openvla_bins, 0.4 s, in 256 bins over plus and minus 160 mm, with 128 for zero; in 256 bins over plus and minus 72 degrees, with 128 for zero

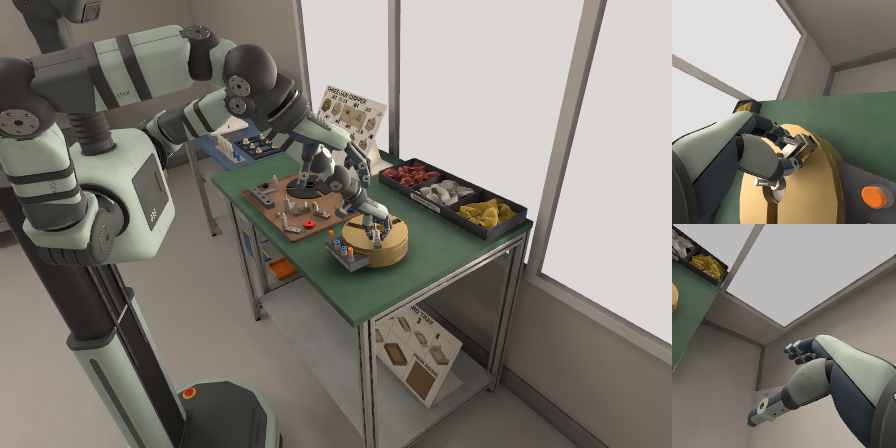R -6 -70 670, 7 84 54, 100 -9 1, 81, tips 13 -10 103, 18 89 104, 3 89 105, -11 90 102. L 112 33 1163, 7 84 54, -100 7 2, 15, tips 12 -24 104, 20 -52 105, 5 -52 105, -8 -36 46. Base. Camera 762, -7 -84 -54

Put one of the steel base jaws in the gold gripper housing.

128 128 128 128 128 128 255 128 128 128 128 128 128 128 128 128 128 128 128 128 129 129 128 132 122 1 128 128 128 128 128 128 128 128 128 128 128 128 128 128 128
